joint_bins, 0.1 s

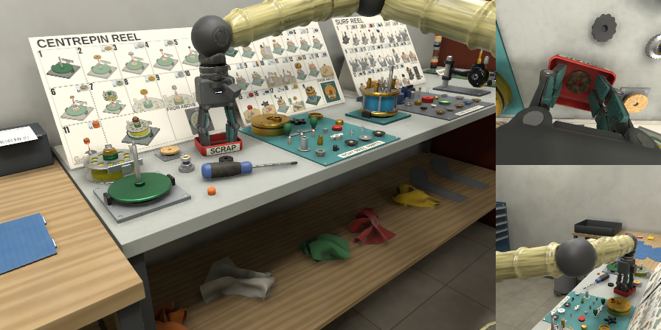R joints 114 48 61 95 106 79 -76, 796 -305 25, 0 1 -100, 90 44 0, 52. Torso joints 413. Base. Camera 641 521 313, 10 -91 -39, -100 -9 -3

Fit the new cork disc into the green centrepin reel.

130 128 130 127 130 132 127 119 128 128 128 128
